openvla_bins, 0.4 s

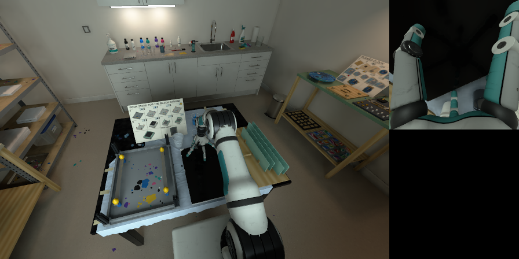R 50 154 1102, 3 80 59, -23 -57 79, 158, tips 0 -90 147, 112 -36 130, 52 72 147, -53 73 146, -113 -36 129. Base. Camera 914, 0 -72 -70

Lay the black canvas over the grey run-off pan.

132 143 118 128 127 129 255 128 128 128 128 128 128 128 128 128 128 128 128 128 128 128 128 128 128
